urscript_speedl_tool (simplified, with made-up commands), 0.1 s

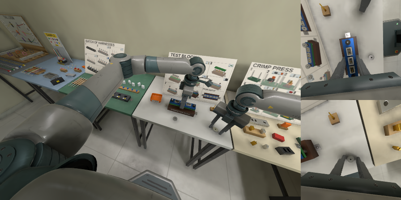R 369 523 270, 0 100 -1, 67 0 -74, 45. L 205 486 424, 0 100 0, -36 0 -93, 40. Camera 1321, 0 73 69, 100 0 0

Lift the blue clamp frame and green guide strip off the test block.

right: speedl(in_tool([-0.002, 0.003, -0.089, 0.00, 0.00, 0.41]), a=5)
right: rq_move(166)
left: speedl(in_tool([0.001, 0.000, -0.113, 0.00, 0.00, 0.00]), a=5)
left: rq_move(198)
